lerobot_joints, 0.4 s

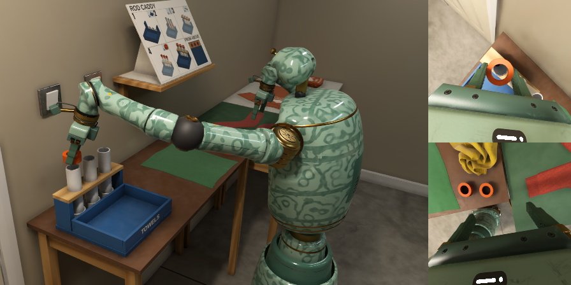R joints 42 72 -2 141 -150 151 172, 358 -338 175, 19 1 -98, 1 -100 -1, 110. L joints 127 52 -107 51 122 -101 58, 637 544 250, 30 17 -94, 49 -87 0, 51. Torso joints 242. Base. Camera -163 1321 805, 37 -83 -42, -90 -43 7
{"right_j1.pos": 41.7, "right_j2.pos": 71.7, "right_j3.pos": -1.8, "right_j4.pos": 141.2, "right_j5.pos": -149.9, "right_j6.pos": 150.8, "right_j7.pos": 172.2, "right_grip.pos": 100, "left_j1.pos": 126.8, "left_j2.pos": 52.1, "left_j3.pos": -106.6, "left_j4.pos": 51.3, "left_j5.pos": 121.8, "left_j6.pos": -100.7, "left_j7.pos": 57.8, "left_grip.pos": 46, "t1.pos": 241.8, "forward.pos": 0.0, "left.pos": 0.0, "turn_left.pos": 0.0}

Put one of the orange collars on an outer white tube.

{"right_j1.pos": 41.8, "right_j2.pos": 71.7, "right_j3.pos": -1.9, "right_j4.pos": 141.2, "right_j5.pos": -149.9, "right_j6.pos": 150.9, "right_j7.pos": 172.2, "right_grip.pos": 100, "left_j1.pos": 125.7, "left_j2.pos": 52.1, "left_j3.pos": -106.5, "left_j4.pos": 51.5, "left_j5.pos": 121.1, "left_j6.pos": -99.3, "left_j7.pos": 57.7, "left_grip.pos": 37, "t1.pos": 241.8, "forward.pos": 0.3, "left.pos": 0.0, "turn_left.pos": 0.0}
